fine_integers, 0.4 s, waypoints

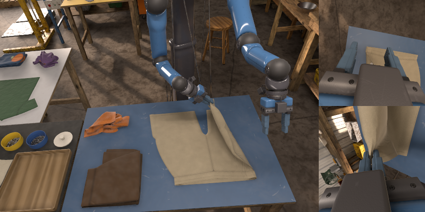R 403 -55 994, 20 71 -67, -19 -65 -74, 8. L 802 -9 1195, 48 -14 -87, -27 -96 0, 60. Base. Camera 1206 -530 1911, -68 16 -71, 31 95 -8
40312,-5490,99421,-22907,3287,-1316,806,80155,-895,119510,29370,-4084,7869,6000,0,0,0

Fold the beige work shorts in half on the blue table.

40312,-5495,99435,-22907,3293,-1316,525,79171,-1596,113805,29411,-4010,7946,6000,-28,-4,0
